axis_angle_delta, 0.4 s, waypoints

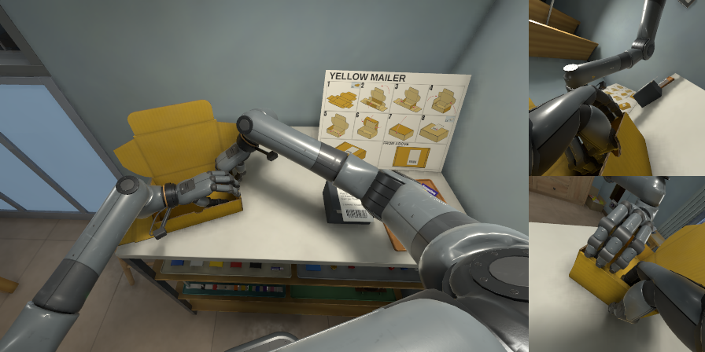R 582 -59 23, 2 1 -100, -6 100 1, 5, tips 16 36 123, 24 57 125, 6 57 124, -13 57 121. L 502 -37 63, 4 -72 -70, -2 70 -72, 33, tips 17 -23 123, 26 -72 125, 6 -74 126, -15 -71 121. Base. Head -17 50. Camera 118 -23 592, 62 -19 -76, -29 -96 0

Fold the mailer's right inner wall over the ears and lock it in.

right position: 0.3 0.0 -0.3; gripper: 0.0; thumb: 0.4 2.8 -1.2; index: -0.1 -1.6 -0.7; middle: 0.0 -1.0 -0.4; ring: 0.0 -0.4 -0.2
left position: 0.3 0.1 -0.3; rotation: 0.05 0.99 -0.13 0.4; gripper: 0.6; thumb: 0.0 0.0 0.0; index: -0.2 2.0 -0.6; middle: 0.0 2.5 -0.9; ring: 0.0 0.3 0.0
base: 0.0 0.0 0.0
head: 0.9 -0.2
